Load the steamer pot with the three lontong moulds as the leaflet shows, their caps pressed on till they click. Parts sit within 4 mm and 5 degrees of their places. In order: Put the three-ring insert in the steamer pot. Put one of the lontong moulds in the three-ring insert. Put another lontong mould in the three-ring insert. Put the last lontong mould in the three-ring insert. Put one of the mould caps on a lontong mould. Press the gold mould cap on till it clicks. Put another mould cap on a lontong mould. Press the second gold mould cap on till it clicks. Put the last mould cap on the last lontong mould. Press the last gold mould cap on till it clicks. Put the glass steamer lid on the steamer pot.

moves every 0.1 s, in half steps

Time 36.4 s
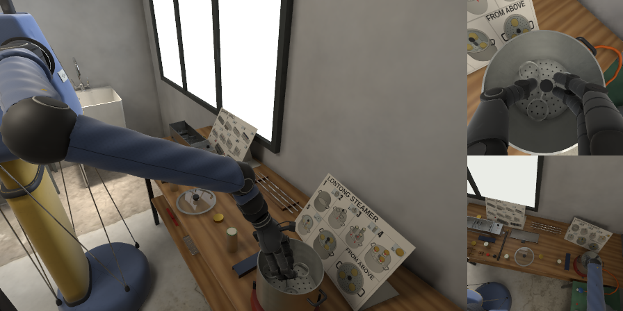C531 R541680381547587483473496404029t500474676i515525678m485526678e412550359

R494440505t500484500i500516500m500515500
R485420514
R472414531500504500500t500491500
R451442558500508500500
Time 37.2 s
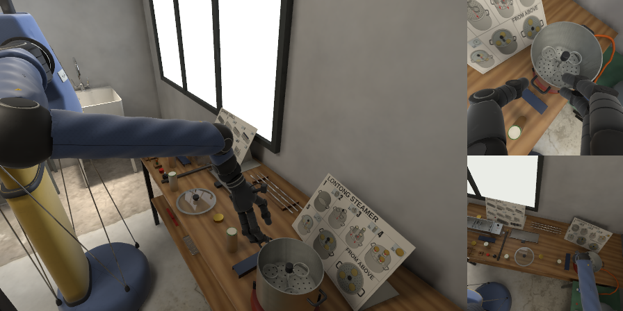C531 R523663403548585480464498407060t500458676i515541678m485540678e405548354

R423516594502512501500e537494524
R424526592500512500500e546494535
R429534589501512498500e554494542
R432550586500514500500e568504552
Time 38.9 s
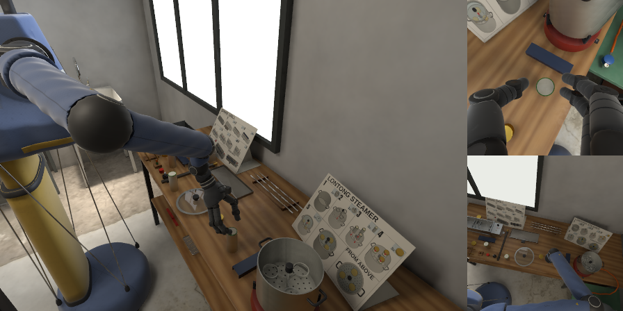C531 R496691438546585473448500415060t500458676i515541678m485540678e430554375

hold
hold
R495510503t500505500i500495500m500494500
R494526505
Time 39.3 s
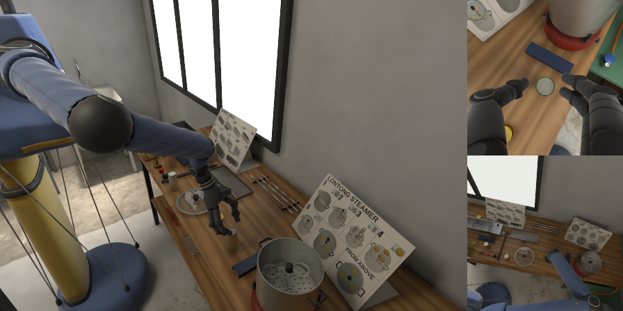C531 R496694438545585473448500415056t500460676i515539678m485538678e430555376

R497536503i500495500
R497538503t500505500i500495500m500494500
R495536503t500505500i500494500m500494500
R498530501t500505500m500494500
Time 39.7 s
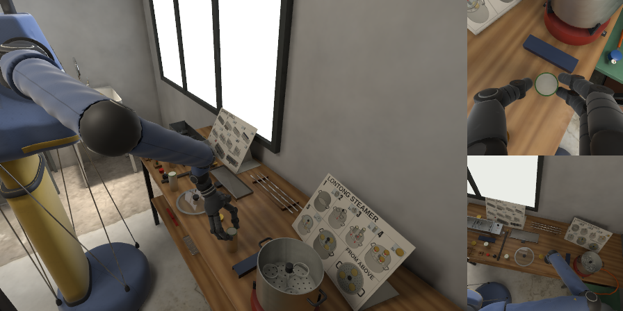C531 R496703438545585472448500415044t500466676i515532678m485531678e432558379

R496522501t500505500i500495500m500494500
R497512503t500505500i500495500m500500499
R498506501t500499500i500494500
R498504501t500501499i500498499m500497499
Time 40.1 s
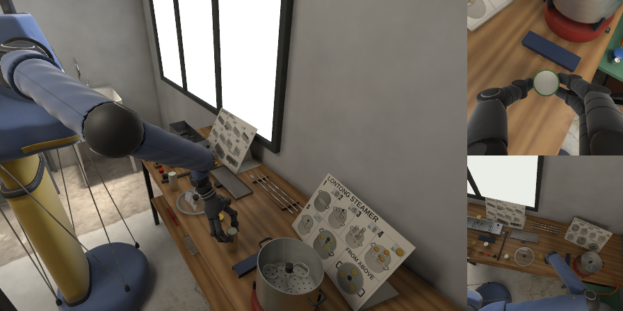C531 R496706438546585472448500415039t500468677i515529679m485530678e433560380

Rt500505498i500496498m500494499
Rt500506499i500498499
Rt500506499i500497499m500495499
Rt500506499i500496499m500494499
R498492501
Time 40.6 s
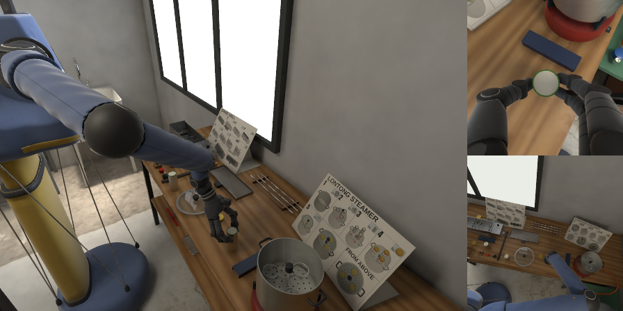C531 R496706439546585473448500415037t500469676i515529678m485529678e433560380

R498466499
R501436496500498500500t500506499e480474475
R509410484500492500500t500507498i500495499m500493499e461462457
R522394469500486500500t500508498
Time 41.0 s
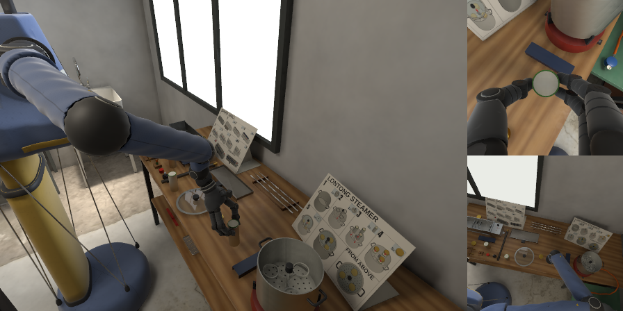C531 R497694437546585474451500413037t500469676i515529678m485529678e428555374

R530392455500482500500t500509498i500494499m500492498
R537392446500480500500
R539394447500478500500
R541396448499478498500
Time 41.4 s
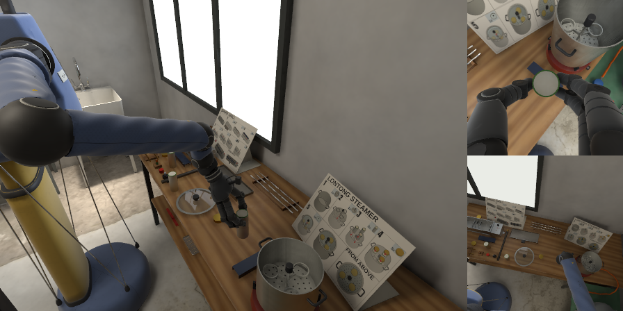C531 R506668424550585483467500406037t500469676i515528678m485528678e410550357

R544398446499478498500
R549404442500476500500
R561418437500476500500
R573438430501476498500
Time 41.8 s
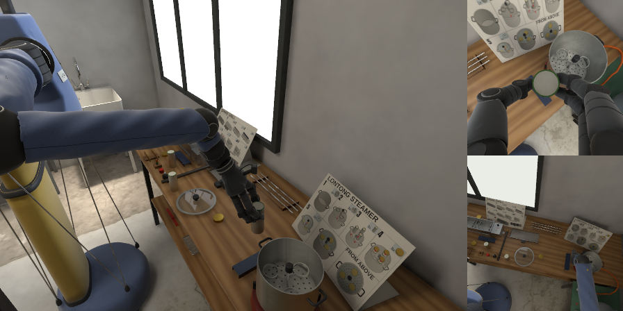C531 R517651413552585491482500402037t500469677i515528678m485528678e396549348

R586460430501476498500
R594480430499476498500
R600490432499476498500
R596500433499478498500
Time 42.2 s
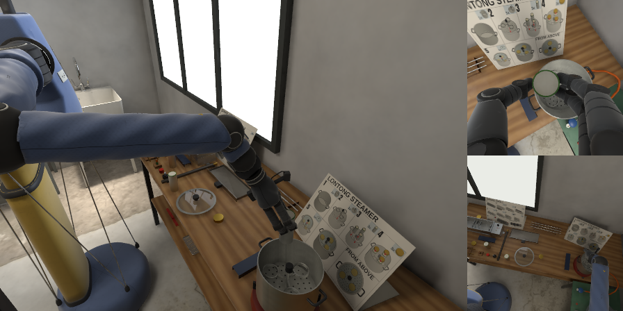C531 R541647395552585502503500400037t500469677i515528678m485528678e398548349

R578522444499480498500
R556544459499480496500
R530566478499482496500
R507576492501488498500e533504521
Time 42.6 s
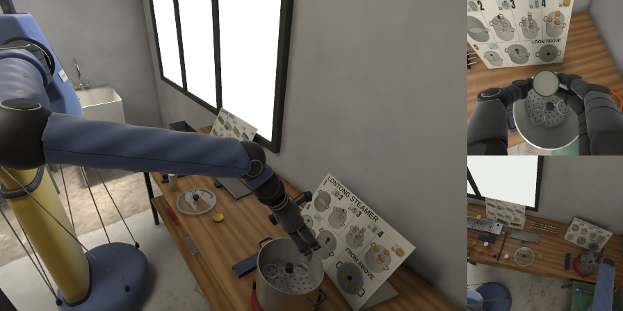C531 R553659388552585510518501402037t500469677i515528678m485528678e405549354

R496564499501492498500
R495546503499494498500
R493526502
hold
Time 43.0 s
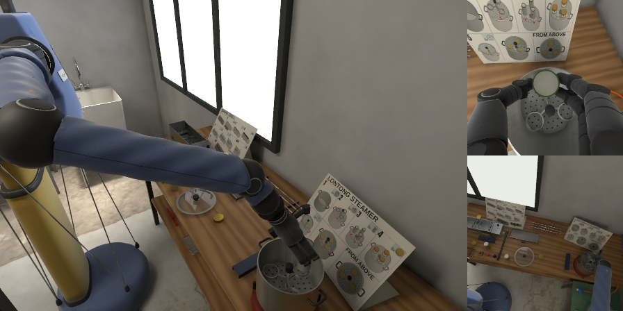C531 R553668387552585511522500402037t500469677i515528678m485528678e409550357

R495496503500500500500
hold
R497498503
R496510505501500502500
R496522507501500504500
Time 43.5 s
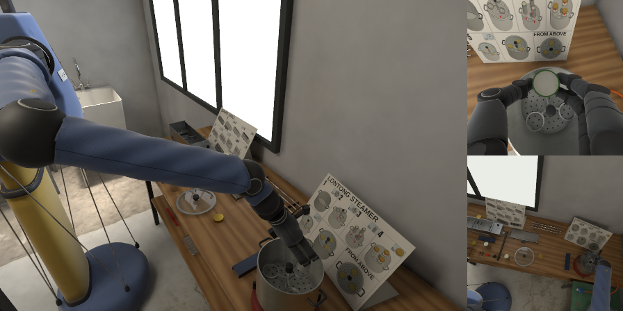C531 R553669388551585512522501402037t500469677i515528678m485528678e410550357

R496528505
R496528501
R496536501
R496546501
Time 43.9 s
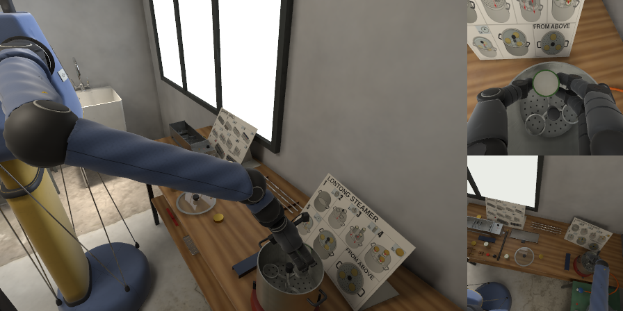C531 R553677388550586512522501402037t500469677i515528678m485528678e413552360

R498540501e530506524
R496526501e526506518
R497506503
hold
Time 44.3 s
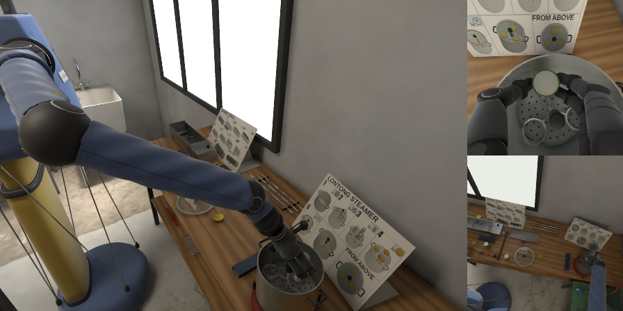C531 R553684389550586512522501402037t500469676i515528678m485528678e415553362

hold
hold
Rt500506498i500496499m500494498
R496496499t500502500i500499500m500498500
R496494499t500499500i500501500m500501500
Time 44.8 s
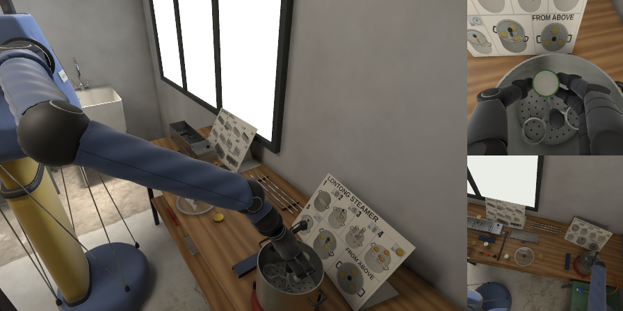C531 R553684388550586512522501402037t500469677i515528678m485528678e415553362

Rt500498500i500502500m500502500
R496494501t500497500i500504500m500504500
Rt500497500
hold
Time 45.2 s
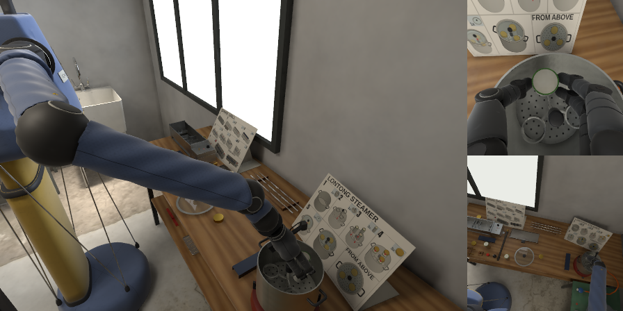C531 R552684388550586512522501402045t500465677i515532678m485532678e415552362

Rt500499500i500502500m500502500
hold
Rt500501500
R498494501
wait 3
R498466501t500492500i500507500m500507500
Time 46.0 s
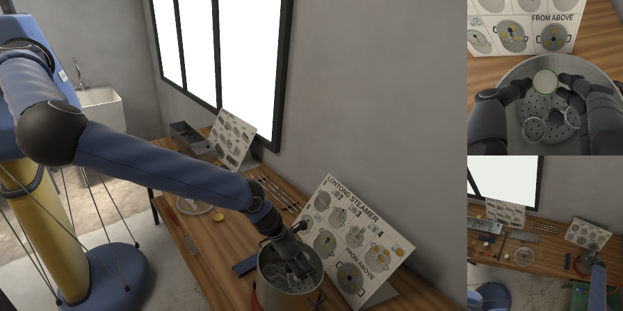C531 R552683388550586512522501402046t500465677i515534679m485534678e415552362

R495432503
R487406509499500502500
R471400518499502504500
R443432543500506506500
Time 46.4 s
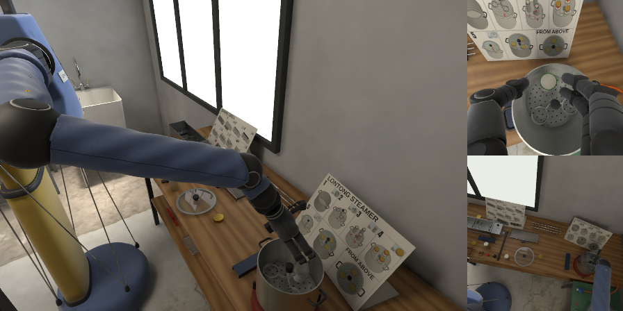C531 R550666390550586511521501402060t500458677i515540678m485540678e407549356

R415472566502508509500
R401494577501508511500
R399500578501508511500
R400502580501508511500
